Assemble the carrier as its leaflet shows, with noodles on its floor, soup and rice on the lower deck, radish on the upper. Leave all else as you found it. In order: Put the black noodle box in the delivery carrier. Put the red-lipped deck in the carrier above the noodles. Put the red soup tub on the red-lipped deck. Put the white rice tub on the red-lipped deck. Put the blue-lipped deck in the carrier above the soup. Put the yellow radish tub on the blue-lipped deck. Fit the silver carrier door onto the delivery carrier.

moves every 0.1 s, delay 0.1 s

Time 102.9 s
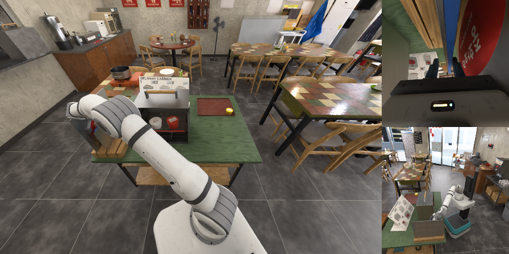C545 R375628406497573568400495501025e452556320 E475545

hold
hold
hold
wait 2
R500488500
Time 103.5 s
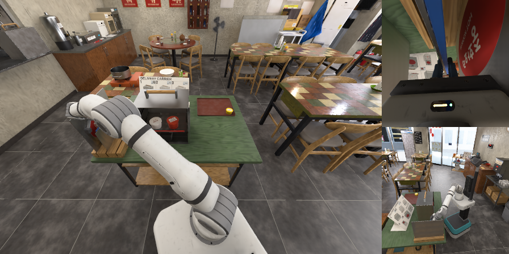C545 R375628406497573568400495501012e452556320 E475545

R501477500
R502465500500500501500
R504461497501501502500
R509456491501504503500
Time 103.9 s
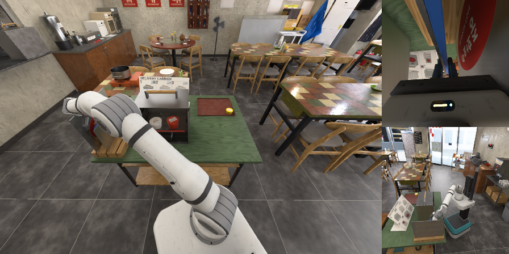C545 R376619406497574568400494501012e455552319 E475545

R515453484501508505500
R520450478501511507500
R522450476501513508500
R522451474502514509500
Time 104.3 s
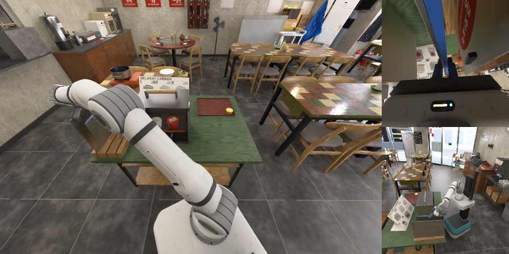C545 R382601400499573569402487512012e463541312 E475545

R523451473502514510500
R523452471503515511500
R523454470504516511500
R521458469505516511500
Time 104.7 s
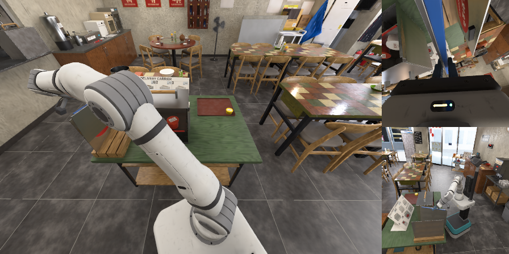C545 R391582389503571571409473531012e472531303 E475545

R520460469505516511500
R520463470505516511500
R519466470506516511500
R519470470507516510500
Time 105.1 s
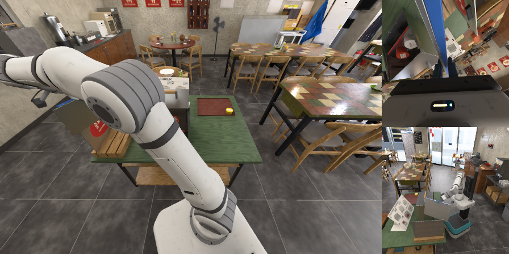C545 R399567376509567574423458548012e480525296 E475545

R519474470508516510500
R520480471508517509500
R521485472508517508500
R522490472507517507500
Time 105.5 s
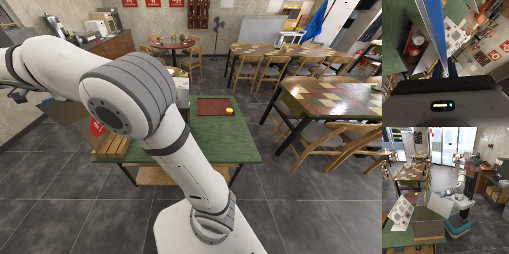C545 R407558365519560577442444558012e485522290 E475545

R522494473507517507500
R523499473508518506500
R523505473508518505500
R524510474508518504500
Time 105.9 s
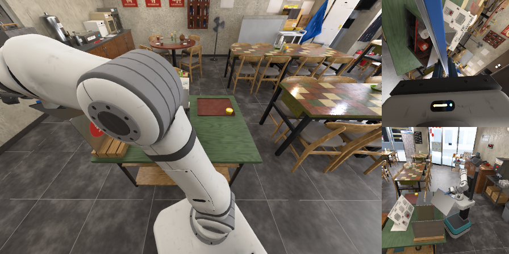C545 R416556354533555577462433564012e487520286 E475545

R526515475508518504500
R528523478510517504500
R529531481512516504500
R531538485514514504500
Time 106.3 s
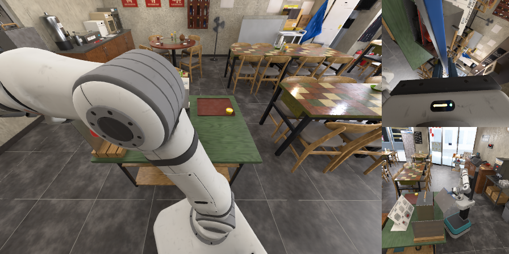C545 R426564344548548573481424562012e488520284 E475545

R531542487515512503500
R531545490516510503500
R531546492516509503500
R530547495517507502500
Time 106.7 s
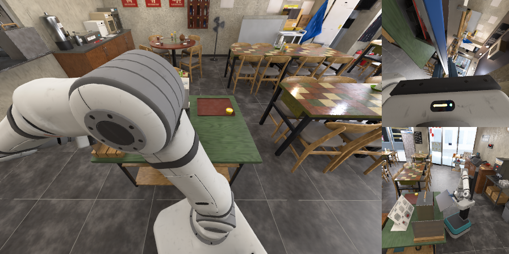C545 R439581339558535573494412547012e486520284 E475545

R529547496517506502500
R528548497517506502500
R528547498516505501500
R528547499517505501500
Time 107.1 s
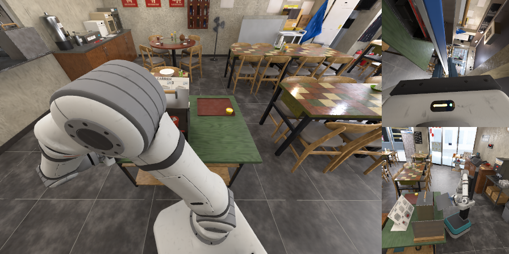C545 R450601338564519574499403526012e476525285 E475545

R527546499517504501500
R523541499515503501500
R518533500512502500500
R512520500
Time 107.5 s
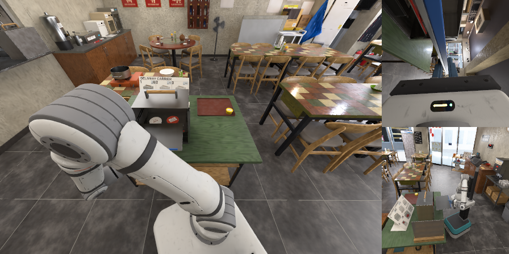C545 R460619338568504573501400505012e461535288 E475545

R506509500504501500500
hold
hold
R500499500
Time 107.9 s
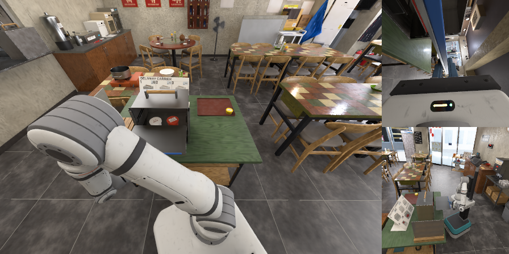C545 R462623338569501573501400501012e459537289 E475545

hold
hold
R500499500502500500500
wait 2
R500498506502500499500
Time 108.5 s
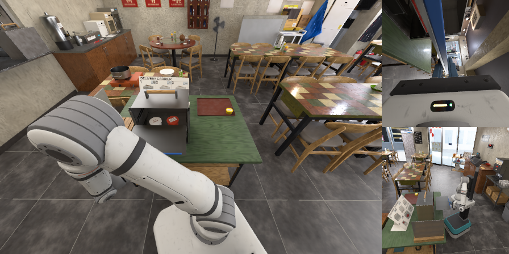C545 R463623338569501573501400500012e459537289 E475545

R500498512502501499500
R501499516502501499500
R501499517
R500499517502500500500
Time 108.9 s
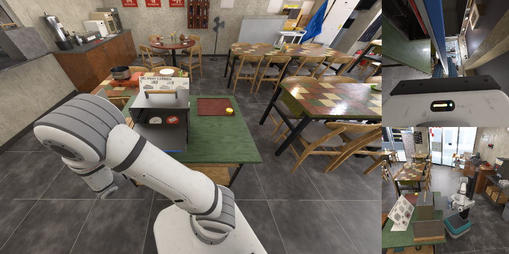C545 R463623343569499572500400499012e458538292 E475545

R500499518
R500499519
R500499520
R500499527
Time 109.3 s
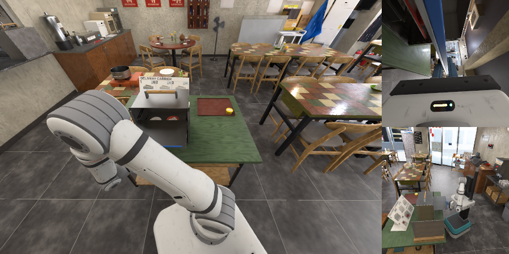C545 R463623350570499572500400499012e459539297 E475545

R500499534
R501499540
R501499540
R500499540
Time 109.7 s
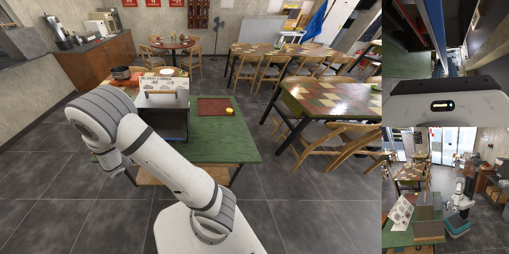C545 R463623364570500572500400499012e460540306 E475545

R500498540
R500498541
R500499540
R500499540
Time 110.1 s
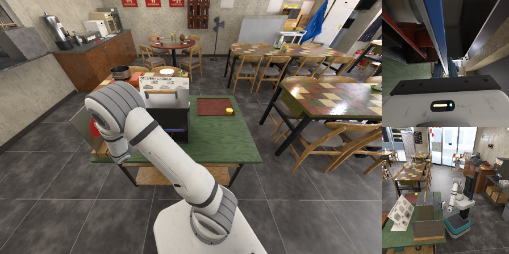C545 R463623381570500572500400499012e462543315 E475545

R500499538
R500498528
R499499518
R499498511
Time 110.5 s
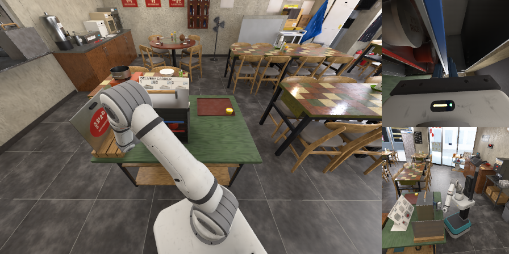C545 R464623394570499572500400499012e463546321 E475545

R500499509
R500498506
hold
hold
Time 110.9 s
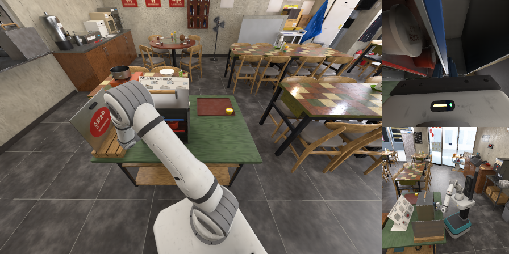C545 R463623397569499572500400499012e464546323 E475545

R500499500501500500519
R500500499
hold
R500500498
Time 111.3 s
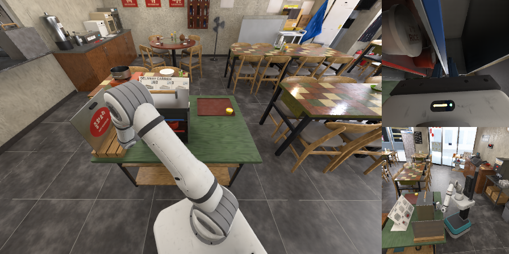C545 R463623397569499572500400499023e464546323 E475545

hold
hold
hold
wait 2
R500500486
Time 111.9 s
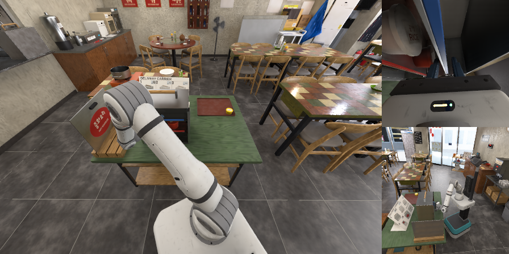C545 R463623397569499572500400498031e463546323 E475545

R500499472
R500495457
R504490452499500500540
R514480458496500500540
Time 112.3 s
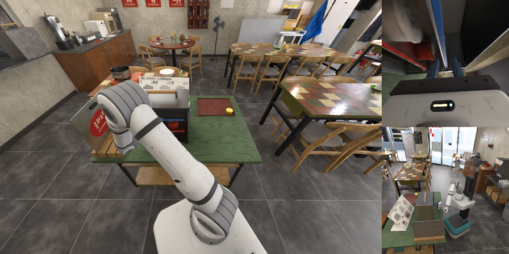C545 R463622384569499572500400498031e463542314 E475545

R527469470493500500540
R540466486490500500540
R548469498488500500537
R551474507487499499500
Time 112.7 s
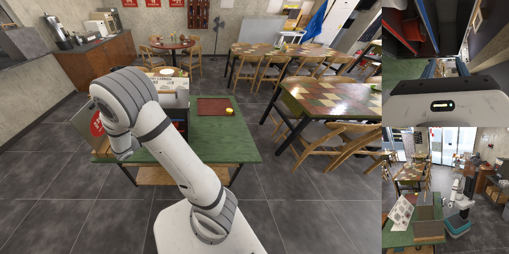C545 R475611374568507573500400509059e480527305 E475545

R553478512487498498500
R554482515487497498500
R553485518486497497500
R553488520486496497500
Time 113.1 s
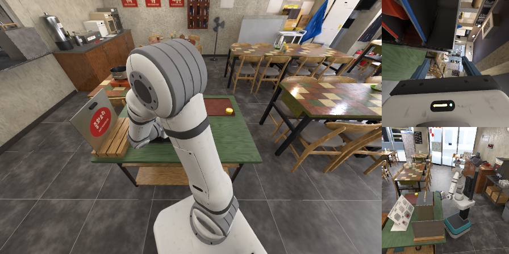C545 R496602379566519573497404527082e502517297 E475545

R553491522486496496500
R553494524486495495500
R551497527486495494500
R549501530486495494500
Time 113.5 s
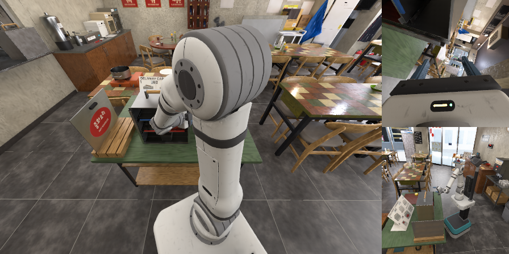C545 R518599388563529572489411545082e515515291 E475545

R547506534487495493500
R545511537487494491500
R542515540487494490500
R538519542488494490500
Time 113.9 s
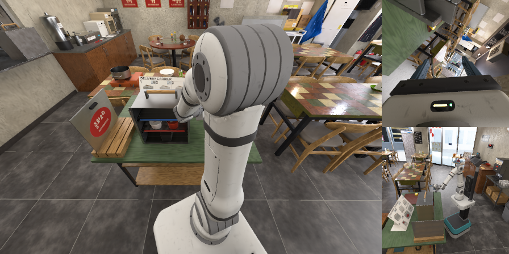C545 R537602401561536570476423559082e518516298 E475545

R536523543489494489500
R533526544490495489500
R531528544490495489500
R528529545490495489500
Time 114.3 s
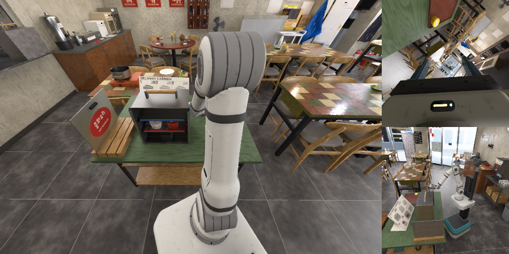C545 R551611418562538569462438568082e520521317 E475545

R528531544490495488500
R527533544490496488500
R526535543490496488500
R526536543490496489500
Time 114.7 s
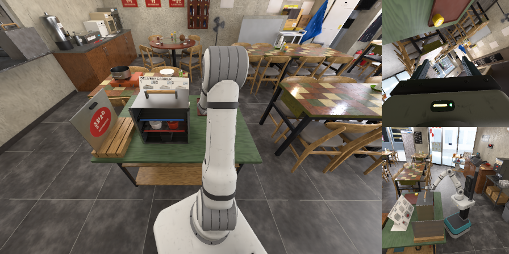C545 R563623435564538567449455573082e524532337 E475545

R525536542489496489500
R525537542489496489500
R524538541490496488500
R523540540490497488500
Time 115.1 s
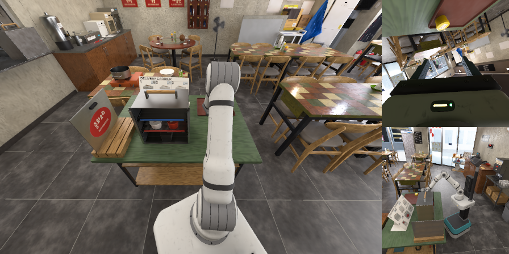C545 R573637452566538565440476576082e529548354 E475545

R522539539490497489500
R519536535490497491500
R516530529492498493500
R509519518495499495500
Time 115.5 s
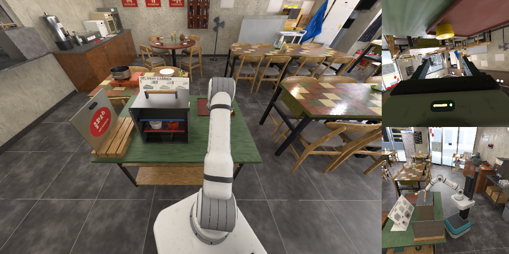C545 R582651466569538562435495576082e533565365 E475545

R504510509498499497500
hold
hold
hold
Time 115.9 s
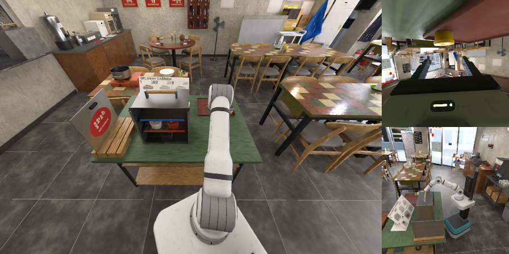C545 R584655469570537561434500575082e534569367 E475545

hold
hold
R500501500
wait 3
R504512503
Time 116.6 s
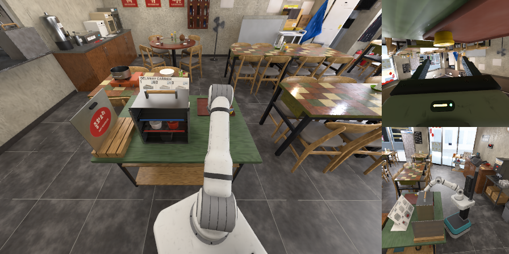C545 R584655470570537561434500575082e534569367 E475545

R509524507
R513529509
R513523510
R512517510500500500500
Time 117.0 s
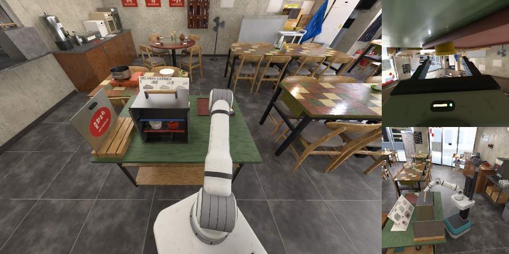C545 R588665473570537561434500575082e537578371 E475545

R512514511
R508507508
R504502503
R500499500
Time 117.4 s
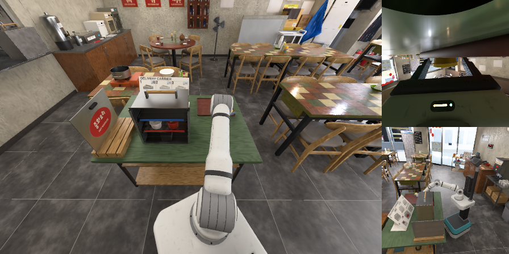C545 R591668476570537561434500575082e538584373 E475545

R500500499500500500494
hold
R500499500500500500494
R500500500500500500494
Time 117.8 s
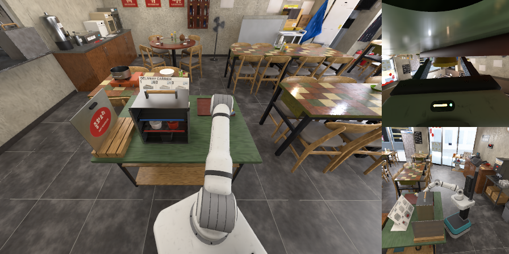C545 R592668476570537561434500575073e539583373 E475545

R500500500500500500494
R500500500500500500494
R500499500500500500494
R500500500500500500494
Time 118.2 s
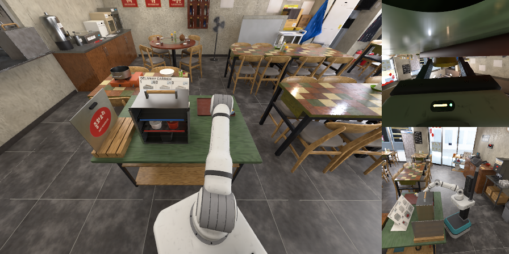C545 R592668476570537561434500575061e538584373 E475545

R500500499500500500494
hold
R500500500500500500494
R500500500500500500494
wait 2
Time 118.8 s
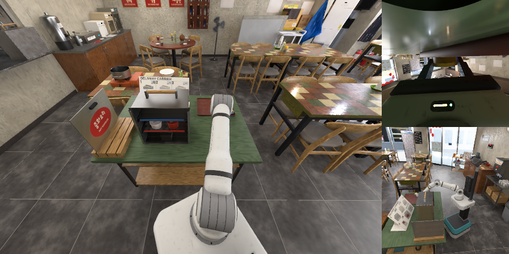C545 R591668476570537561434500575059e538584373 E475545

R500487500
R499473499
R495458494
R489453488
R483451481
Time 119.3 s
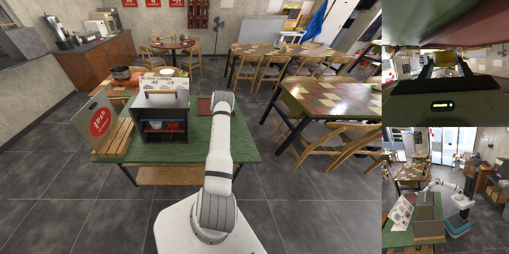C545 R590657474570537561434500575059e537572368 E475545

R479453476500499500500
R475456471
R473458469
R471460468
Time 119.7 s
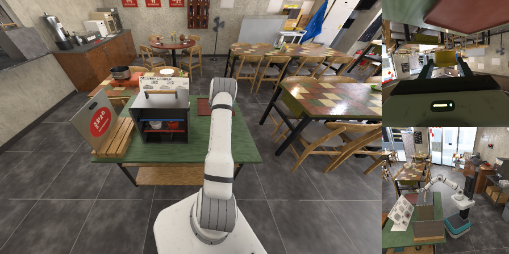C545 R581639464569537562433500574059e531553358 E475545

R471462467499499500500
R470464467
R470464466
R469465466500500500500
